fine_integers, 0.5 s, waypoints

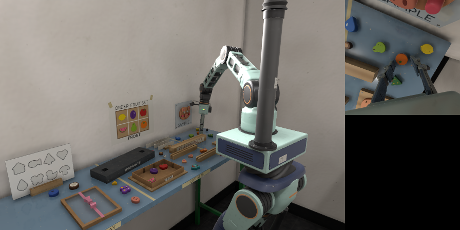R 606 -245 829, 6 6 -100, 71 -70 0, 53. Base. Camera -496 819 1333, 77 -58 -25, -60 -80 -1
60626,-24522,82901,-28618,-12013,-1293,5342,0,0,0

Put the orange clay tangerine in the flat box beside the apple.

60673,-24460,82892,-28626,-12017,-1310,3716,-7,1,0
